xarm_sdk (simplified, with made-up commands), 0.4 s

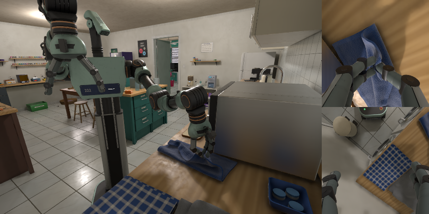R 623 13 1274, 0 0 -100, 0 100 0, 126, tips 0 -75 146, 12 74 147, -12 74 147. L 642 434 994, -3 22 -97, 14 -96 -22, 0, tips 0 10 146, 12 -6 148, -12 -6 147. Camera 1132 167 1347, -94 19 -29, 21 98 -3
right.set_servo_cartesian([623.4, 12.9, 1273.9, -179.9, -0.1, -180.0])
right.set_gripper_position(850)
right.move_thumb(0.0, -74.9, 145.6)
right.move_index(11.5, 73.6, 146.7)
right.move_middle(-11.5, 73.6, 146.7)
left.set_servo_cartesian([641.7, 434.1, 993.9, -167.1, -0.3, 8.1])
left.set_gripper_position(0)
left.move_thumb(0.0, 9.9, 146.2)
left.move_index(11.5, -6.1, 147.9)
left.move_middle(-11.5, -6.1, 147.3)

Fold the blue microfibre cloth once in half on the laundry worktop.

right.set_servo_cartesian([623.5, 12.9, 1274.0, -179.8, -0.2, -180.0])
left.set_servo_cartesian([635.6, 471.1, 991.8, -161.1, 4.0, -6.4])
left.move_thumb(0.0, -2.2, 140.9)
left.move_index(11.5, 3.9, 143.4)
left.move_middle(-11.5, 2.2, 143.3)
